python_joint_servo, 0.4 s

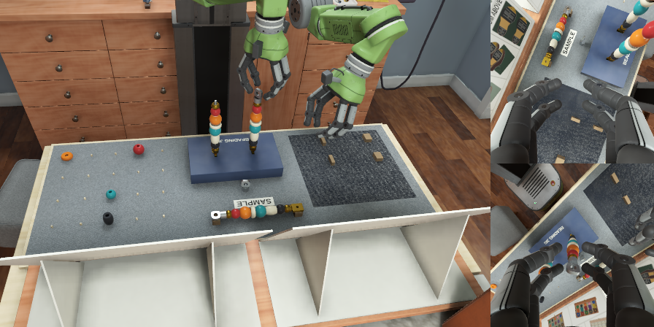R joints -32 11 81 21 62 -150 43, 502 62 236, 0 0 -100, 63 77 0, 28, tips 18 -22 147, 18 22 147, -18 22 147, -18 -22 147. L joints 11 6 61 47 78 -137 70, 592 188 179, 15 -40 -90, -94 -34 0, 31, tips 18 23 147, 18 -23 147, -18 -24 146, -18 24 147. Torso joints 814. Base. Camera 1249 -132 757, -69 16 -71, 16 99 6
right.servo_j([-0.551, 0.194, 1.419, 0.373, 1.089, -2.626, 0.755])
right.gripper.move(0.028)
right.move_thumb(0.018, -0.022, 0.147)
right.move_index(0.018, 0.022, 0.147)
right.move_middle(-0.018, 0.022, 0.147)
right.move_ring(-0.018, -0.022, 0.147)
left.servo_j([0.189, 0.107, 1.058, 0.814, 1.355, -2.382, 1.219])
left.gripper.move(0.031)
left.move_thumb(0.018, 0.023, 0.147)
left.move_index(0.018, -0.023, 0.147)
left.move_middle(-0.018, -0.024, 0.146)
left.move_ring(-0.018, 0.024, 0.147)
torso.move(0.814)
base.move(0.000, 0.000, 0.000)

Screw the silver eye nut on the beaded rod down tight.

right.servo_j([-0.528, 0.142, 1.454, 0.409, 1.132, -2.680, -0.162])
right.move_thumb(0.018, -0.021, 0.147)
right.move_index(0.018, 0.021, 0.147)
left.servo_j([0.189, 0.108, 1.061, 0.812, 1.358, -2.386, 1.223])
left.move_thumb(0.018, 0.024, 0.146)
left.move_index(0.018, -0.024, 0.147)
left.move_ring(-0.018, 0.025, 0.147)
torso.move(0.813)
